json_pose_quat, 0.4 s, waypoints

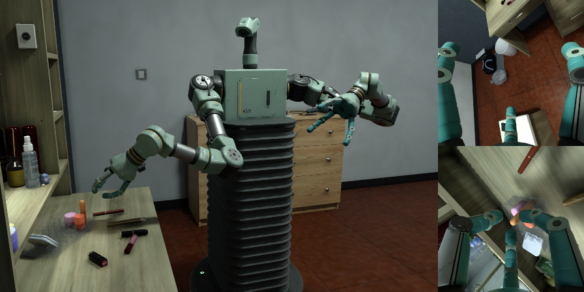R 322 -613 112, -24 -69 -68, 91 8 -41, 27, tips 0 -22 147, 19 11 147, -19 11 147. L 458 101 301, 24 -80 -55, -96 -10 -27, 142, tips 0 82 147, 71 -41 147, -71 -41 147. Camera 1462 -541 488, -94 26 -21, 27 96 -1
{"right": {"position": [0.322, -0.613, 0.112], "rotation": [0.126, 0.560, 0.725, -0.381], "gripper": 0.027, "thumb": [0.000, -0.022, 0.147], "index": [0.019, 0.011, 0.147], "middle": [-0.019, 0.011, 0.147]}, "left": {"position": [0.458, 0.101, 0.301], "rotation": [0.219, 0.608, -0.635, 0.423], "gripper": 0.142, "thumb": [0.000, 0.082, 0.147], "index": [0.071, -0.041, 0.147], "middle": [-0.071, -0.041, 0.147]}}

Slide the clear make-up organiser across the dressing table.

{"right": {"position": [0.352, -0.605, 0.080], "rotation": [0.024, 0.432, 0.805, -0.407], "gripper": 0.028, "thumb": [0.000, -0.023, 0.146]}, "left": {"rotation": [0.219, 0.608, -0.635, 0.424]}}
